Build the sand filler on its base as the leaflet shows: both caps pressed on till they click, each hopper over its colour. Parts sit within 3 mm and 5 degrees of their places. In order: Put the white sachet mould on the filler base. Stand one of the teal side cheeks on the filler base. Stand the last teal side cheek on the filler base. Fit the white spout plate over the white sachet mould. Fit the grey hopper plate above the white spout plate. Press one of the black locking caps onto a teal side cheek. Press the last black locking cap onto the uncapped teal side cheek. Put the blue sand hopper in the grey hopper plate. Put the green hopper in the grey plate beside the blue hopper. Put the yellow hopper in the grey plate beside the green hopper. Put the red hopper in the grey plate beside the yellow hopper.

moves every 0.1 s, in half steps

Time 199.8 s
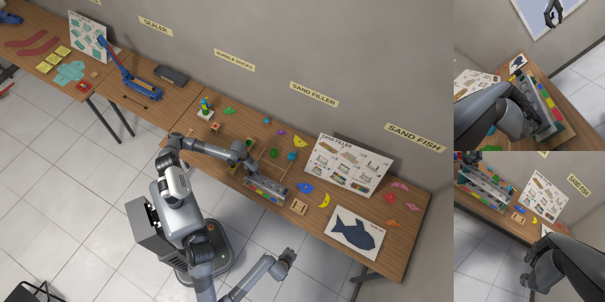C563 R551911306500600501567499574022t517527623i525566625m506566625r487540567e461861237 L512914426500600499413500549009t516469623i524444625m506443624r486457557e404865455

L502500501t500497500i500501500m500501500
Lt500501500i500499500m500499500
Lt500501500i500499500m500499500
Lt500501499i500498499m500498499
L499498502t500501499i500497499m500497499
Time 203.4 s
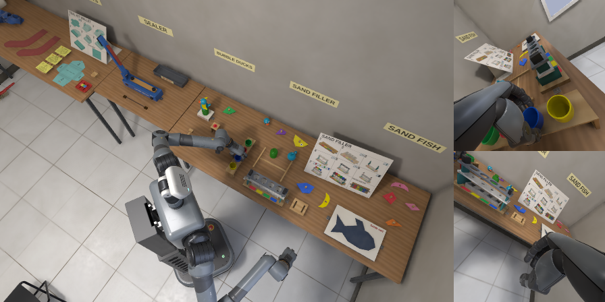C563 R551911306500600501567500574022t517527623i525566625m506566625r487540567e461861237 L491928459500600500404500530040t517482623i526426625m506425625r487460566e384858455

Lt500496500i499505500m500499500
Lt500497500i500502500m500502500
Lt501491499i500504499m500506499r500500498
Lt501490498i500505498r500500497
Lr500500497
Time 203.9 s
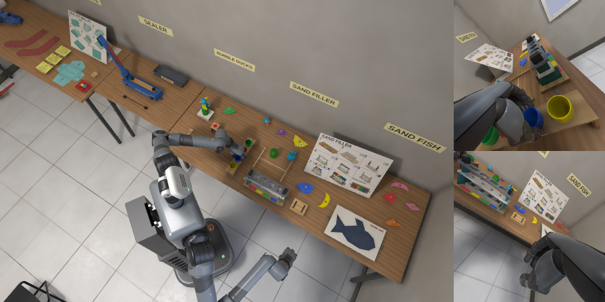C563 R551911306500600501567500574022t517527623i525566625m506566625r487540567e461861237 L491928459500600500404500530037t517481624i526427625m506426625r487460565e384858455

Lt501489498i499507499m500507498r500500497
L500500500t501488498r500500497
L500496500r500500497
L500482500i499507499m500507498r500500497
L500464500t501487498
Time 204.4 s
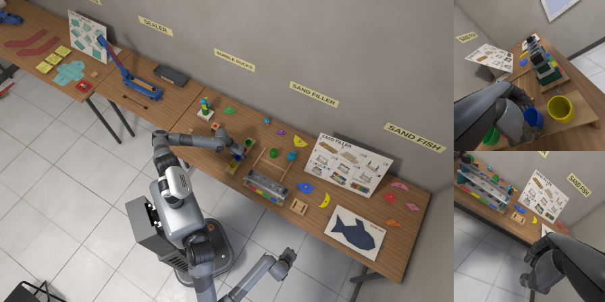C563 R551911306500600501567500574022t517527623i525566625m506566625r487540567e461861237 L491927459500600500404500530037t517480623i526428625m506426625r487460560e383857455

L498438499r500499498
L499416497i499507499r500499498
L504404495t501486497m500508498
L509400490499496502500t501485497i499508498r500499499
L524406476499488502500t501484497
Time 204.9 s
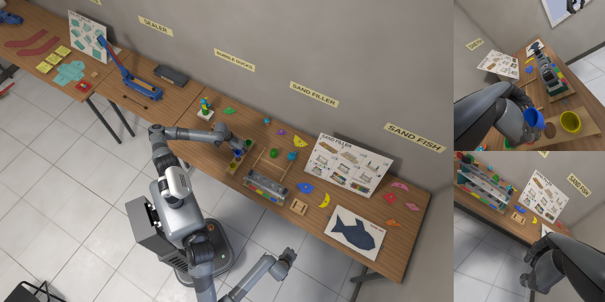C563 R551911306500600501567500574022t517527623i525566625m506566625r487540567e461861237 L492905458500600501404500528036t517480623i526428625m506427624r487458557e381848459

L540418462500480500500r500499499e527504509
L555442446500472500500m500508498e547528505
L567464436499466502500e569544501
L573484431499464502500
L575494430500462500500
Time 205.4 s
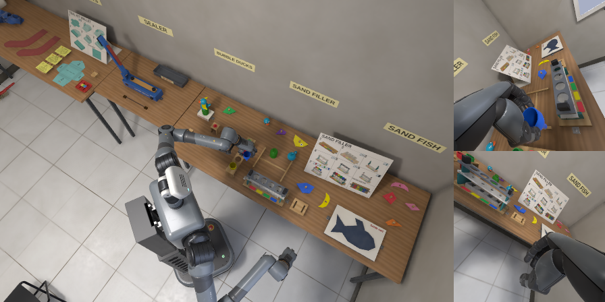C563 R551911306500600501567500574022t517527623i525566625m506566625r487540567e461861237 L505891446499600500400499505036t517480623i526428625m506427624r486457556e396856460

L576500428501462498500
L576498428501462498500
L576498428500460500500
L576498428500460500500
L578500428501462498500
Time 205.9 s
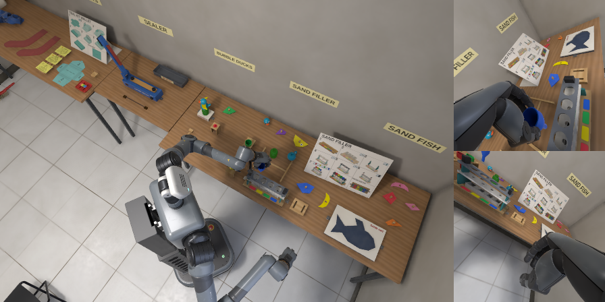C563 R551911306500600501567500574022t517527623i525566625m506566625r487540567e461861237 L528890424499600500406499465036t517480623i526428625m506427624r486457556e425868450

L578500428501462498500
L575500430500462500500
L573502431500464500500
L561520442501470498500
L545538458501476498500
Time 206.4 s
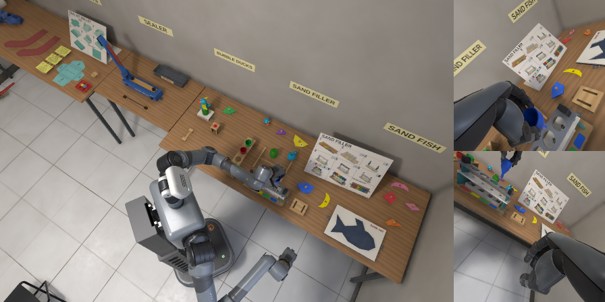C563 R551911306500600501567500574022t517527623i525566625m506566625r487540567e461861237 L548892405499600500423500436036t517480623i526428625m506427624r486457556e452869432

L524538478
L506528494498496499500
L497518501
hold
L499502502
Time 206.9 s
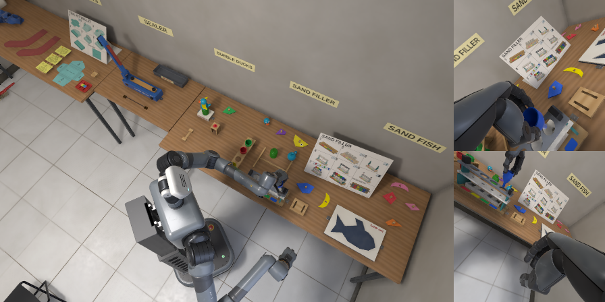C563 R551911306500600501567500574022t517527623i525566625m506566625r487540567e461861237 L551898402500600500427499432036t517480623i526428625m506427624r486457556e454870427

hold
L500500500
hold
L500500500
L503510499499500502500
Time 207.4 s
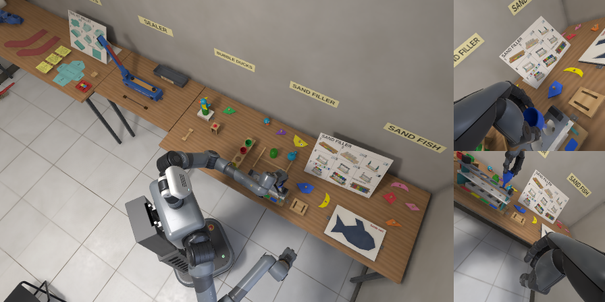C563 R551911306500600501567500574022t517527623i525566625m506566625r487540567e461861237 L551899402500600500427499432036t517480623i526428625m506427624r486457556e454870427

L506520496501500504500
L505534497
L503542499
L500544500
L500536500
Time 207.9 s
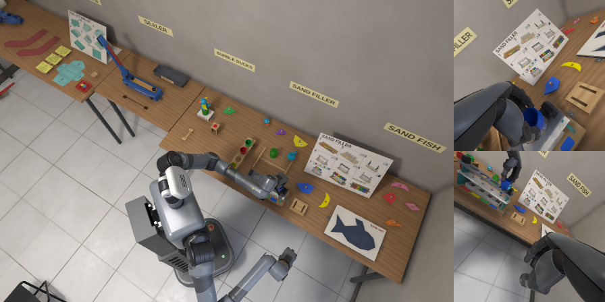C563 R551911306500600501567500574022t517527623i525566625m506566625r487540567e461861237 L552909402497600500427498432036t517480623i526428625m506427624r486457556e454871425

L498526499
L497518501
L500512500
L500510500
L500510500
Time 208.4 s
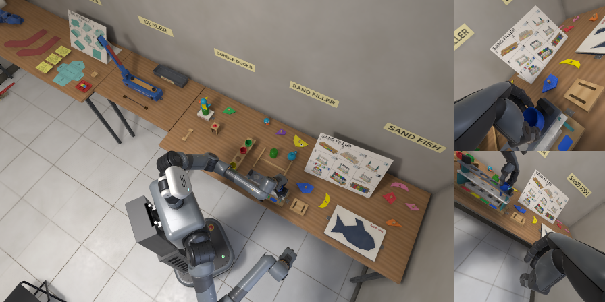C563 R551911306500600501567500574022t517527623i525566625m506566625r487540567e461861237 L552913402498600500427498432036t517480623i526428625m506427624r486457556e452872425

L499512502
L499512502
L500512500
L500510500
L499512502
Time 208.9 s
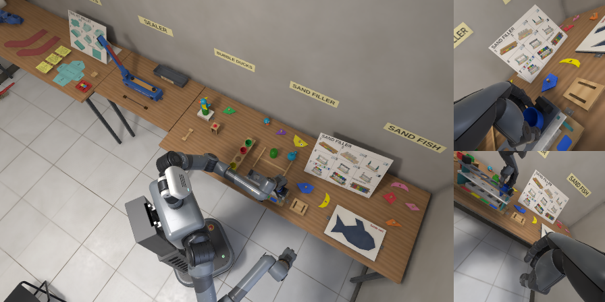C563 R551911306500600501567499574022t517527623i525566625m506566625r487540567e461861237 L552915402498600500427499432036t517480623i526429624m506427624r486457556e452873424

L499512502
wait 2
L499508502t501492499i500504500m500504500
L499504502t500499500i500500501m500501500
Lt500501500i500499500m500499500
Lt500501500i500498500m500498500
Lt500501500m500498500
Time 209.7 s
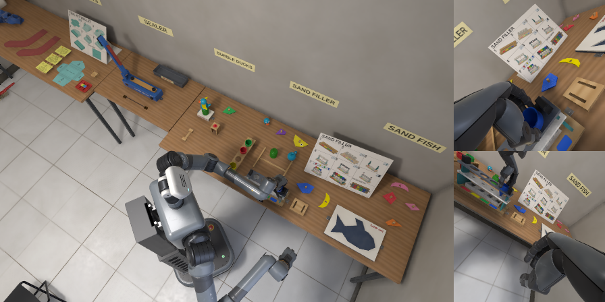C563 R551911306500600501567500574022t517527623i525566625m506566625r487540567e461862237 L552915402498600500427498432040t516483623i526427625m506426625r486457556e452873424

L498498499t500502500i500497500m500497500
L498484499t500508500i501491500m500492500r500501504
L499468504t500513500i501486500m500487500r500501505
L491458522500506500500i501487500m500488500r500500506
L479460546500512500500r500501505
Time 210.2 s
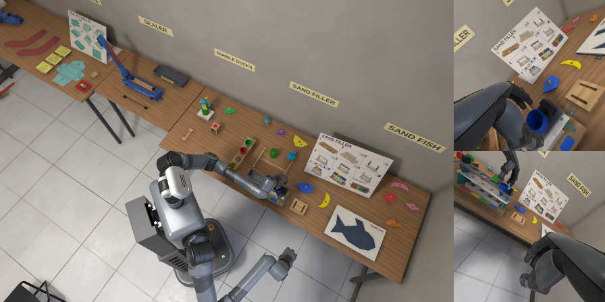C563 R551911306500600501567500574022t517527623i525566625m506566625r487540567e461861237 L551910404498600500426498433065t516494624i527413625m506413625r487458561e451872426

L465480571500520500500r500501505
L457500587500524500500e433496571
L455508595498524499500e424492572
L455508595498524499500e424488566
L455510593500524500500e424484559
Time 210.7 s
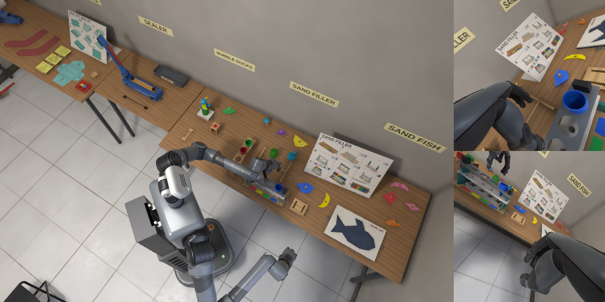C563 R551911306500600501567500574022t517527623i525566625m506566625r487540567e461861237 L540909426498600500413498450070t516497623i527410625m506410625r487459566e434871444

L455510593500524500500e426476554
L455510593500524500500
L455510595499526497500
L457510593499526497500
L457508593500524500500
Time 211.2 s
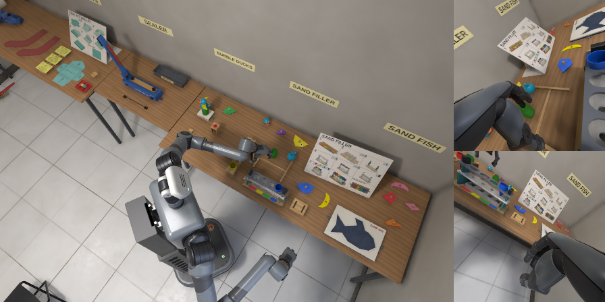C563 R551911306500600501567500574022t517527623i525566625m506566625r487540567e461861237 L528912452499600500404499472070t516497623i527410625m506410625r487459566e415863456

L457508593500524500500
L455510593500524500500
L455510595500524500500
L457510593500524500500
L462510586501522498500
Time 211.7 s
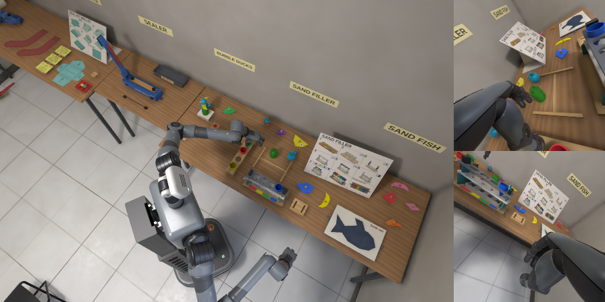C563 R551911306500600501567499574022t517527623i525566625m506566625r487540567e461861237 L516914477499600501400499495070t516497623i527410625m506410625r487459566e405851464

L468514572499518497500
L480520542500510500500
L493520517e506498502
L497516501
L500508500500500500500
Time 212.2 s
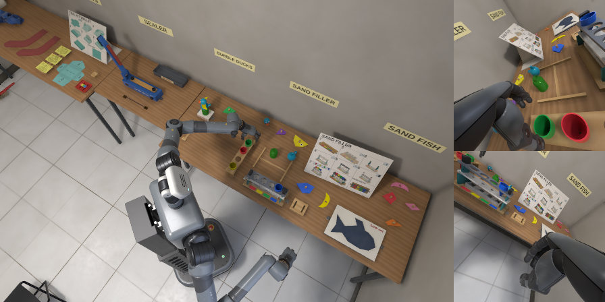C563 R551911306500600501567500574022t517527623i525566625m506566625r487540567e461861237 L511919487499600501400499503070t516497623i527410625m506410625r487459566e405848465

hold
hold
hold
L493508496t501494500i500504500m500505500
L486518491498502499500
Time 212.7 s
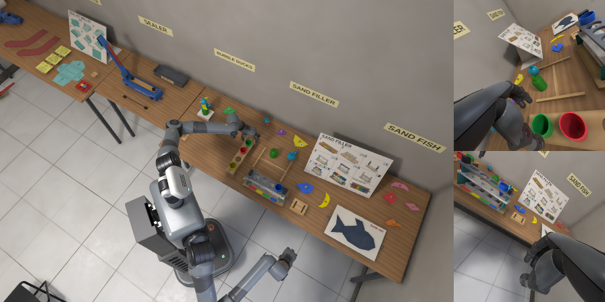C563 R551911306500600501567500574022t517527623i525566625m506566625r487540567e461861237 L511920487499600501400499504068t516495623i527411625m506411625r487459566e404848465

L485530493t500495500i500504500m500505500
L491536495t500495500i500504500m500505500
L494532498t500495500i500504500m500505500
L498524499i500504500m500505500
L500512500t500496500i500504500m500505500
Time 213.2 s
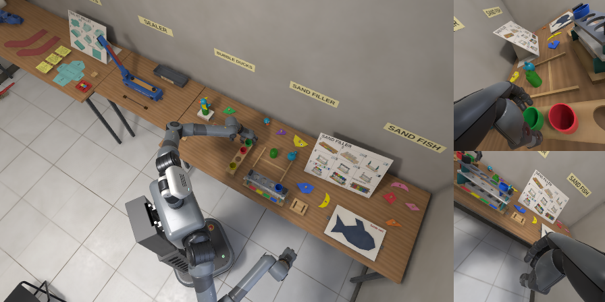C563 R551911306500600501567500574022t517527623i525566625m506566625r487540567e461861237 L509928486499600500400500505051t517487623i527418625m506420625r487459566e404851464

Lt500496500i500505500m500505500
Lt500496500i500505500m500505500
Lt500496500i500505500m500505500
Lt500496500i499505500m500505500
Lt500496500i499506500m500501500
